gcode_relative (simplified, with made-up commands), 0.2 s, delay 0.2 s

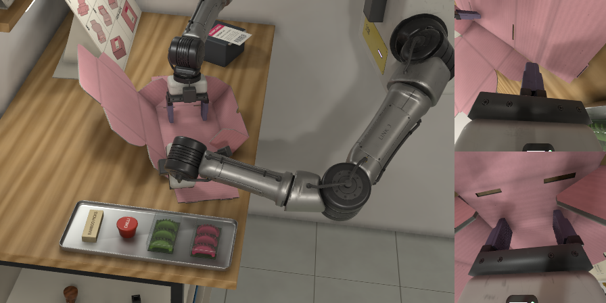R 556 13 17, -1 13 -99, -100 -10 0, 76. L 595 285 50, 7 -67 -74, -7 73 -68, 0. Base. Camera 665 1615 1123, -11 -79 -60, -99 10 5

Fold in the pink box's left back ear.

T1 G91 G1 X0.0 Y0.0 Z0.0 A0.0 B0.0 C0.0 S76.3
T2 G91 G1 X17.2 Y1.2 Z0.2 A0.0 B0.0 C0.0 S0.4
